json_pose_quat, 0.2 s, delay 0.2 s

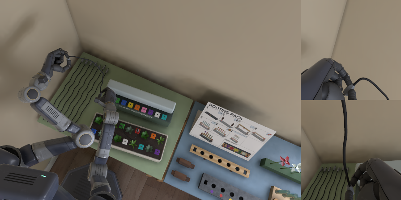R 590 106 227, 10 73 -68, 99 -13 0, 2, tips 19 33 107, 19 56 108, 6 44 64, -10 41 57, -22 41 52. L 575 205 565, 74 -50 -44, -66 -68 -33, 1, tips 18 -35 106, 18 -58 108, 7 -45 62, -10 -43 55, -22 -42 51. Base. Camera 200 -272 1477, 36 7 -93, 40 -91 8
{"right": {"position": [0.590, 0.106, 0.227], "rotation": [0.265, -0.687, -0.605, -0.303], "gripper": 0.002, "thumb": [0.019, 0.033, 0.107], "index": [0.019, 0.056, 0.108], "middle": [0.006, 0.044, 0.064], "ring": [-0.010, 0.041, 0.057], "little": [-0.022, 0.041, 0.052]}, "left": {"position": [0.575, 0.205, 0.565], "rotation": [0.058, 0.751, -0.397, 0.524], "gripper": 0.001, "thumb": [0.018, -0.035, 0.106], "index": [0.018, -0.058, 0.108], "middle": [0.007, -0.045, 0.062], "ring": [-0.010, -0.043, 0.055], "little": [-0.022, -0.042, 0.051]}, "base": [0.000, 0.000, 0.000]}

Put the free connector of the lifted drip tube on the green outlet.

{"right": {"position": [0.589, 0.037, 0.279], "rotation": [0.263, -0.696, -0.592, -0.311], "gripper": 0.000, "thumb": [0.019, 0.052, 0.095], "index": [0.022, 0.039, 0.096], "middle": [0.006, 0.045, 0.063], "ring": [-0.010, 0.042, 0.056], "little": [-0.022, 0.042, 0.051]}, "left": {"position": [0.579, 0.190, 0.534], "rotation": [0.087, 0.764, -0.373, 0.519], "gripper": 0.000, "thumb": [0.019, -0.043, 0.102], "index": [0.020, -0.050, 0.103]}}
